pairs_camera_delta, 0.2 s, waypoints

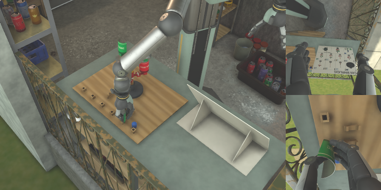R -95 104 1484, 0 67 74, 70 -52 48, 0, tips 0 -9 144, 23 0 144, 0 6 147, -23 3 144. L 550 -248 1274, 0 67 75, 70 53 -48, 126, tips 0 76 145, 23 -74 147, 0 -74 147, -23 -74 147. Camera 1232, 0 -67 -75

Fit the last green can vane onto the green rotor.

R: position x=+0 y=-14 z=-15 rotation rx=+0.1 ry=+0.7 rz=+0.7 thumb thumb_x=+0 thumb_y=+8 thumb_z=-3 index index_x=+0 index_y=-1 index_z=+0 middle middle_x=+0 middle_y=-9 middle_z=-4 ring ring_x=+0 ring_y=-1 ring_z=+0 | L: position x=+0 y=+0 z=+0 rotation rx=+0.0 ry=-0.1 rz=+0.0
